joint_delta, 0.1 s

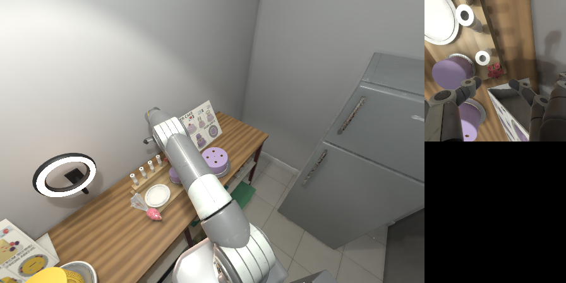R joints -6 68 -9 52 -11 72 -22, 793 18 152, 0 -1 -100, 100 -1 0, 57, tips 0 -41 176, 30 125 157, 0 39 178, -30 125 157. Torso joints 929. Base. Camera 11 116 962, 62 -35 -70, -50 -87 0

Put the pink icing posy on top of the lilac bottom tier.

R503531504489510470510501t500500500i500500500m500500500r500500500 B500500500
